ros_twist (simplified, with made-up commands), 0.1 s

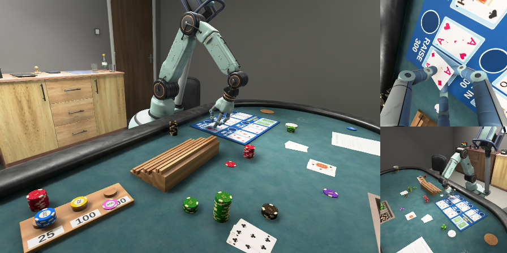R 310 18 806, -38 4 -93, 92 -8 -38, 30, tips 0 -23 147, 20 11 147, -19 12 146. Base. Camera 774 -858 1148, -55 76 -35, 80 60 5

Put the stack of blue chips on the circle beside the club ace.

twist: {linear: {x: 0.026, y: 0.000, z: -0.040}, angular: {x: 0.00, y: 0.00, z: 0.00}}
gripper: {position: 0.031}
thumb: {thumb_x: 0.000, thumb_y: 0.000, thumb_z: 0.000}
index: {index_x: 0.000, index_y: 0.000, index_z: 0.000}
middle: {middle_x: 0.000, middle_y: 0.000, middle_z: 0.000}
cmd_vel: {linear: {x: 0.000, y: 0.000}, angular: {z: 0.00}}
